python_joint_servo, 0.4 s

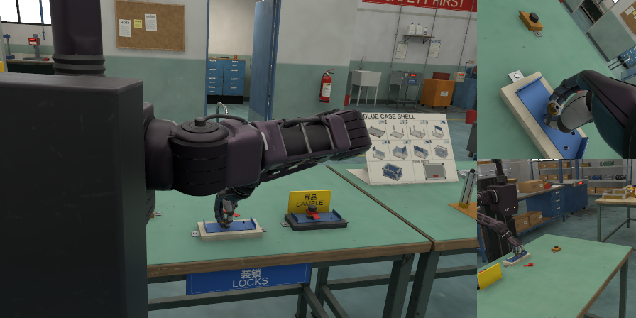R joints 98 60 -128 115 50 -29 46, 468 -187 36, 0 0 -100, 84 54 0, 22, tips 12 22 104, 20 57 105, 5 57 105, -8 36 47, -18 35 43. Torso joints 653. Base. Camera -447 -227 504, 95 1 -30, 3 -100 5
arm.servo_j([1.708, 1.042, -2.240, 1.998, 0.866, -0.501, 0.802])
arm.gripper.move(0.022)
arm.move_thumb(0.012, 0.022, 0.104)
arm.move_index(0.020, 0.057, 0.105)
arm.move_middle(0.005, 0.057, 0.105)
arm.move_ring(-0.008, 0.036, 0.047)
arm.move_little(-0.018, 0.035, 0.043)
torso.move(0.653)
base.move(0.000, 0.000, 0.000)

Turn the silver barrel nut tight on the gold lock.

arm.servo_j([1.489, 0.961, -1.977, 2.127, 0.569, -1.172, 1.649])
arm.gripper.move(0.007)
arm.move_thumb(0.015, 0.040, 0.098)
arm.move_index(0.019, 0.048, 0.103)
arm.move_middle(0.004, 0.049, 0.102)
arm.move_ring(-0.008, 0.035, 0.047)
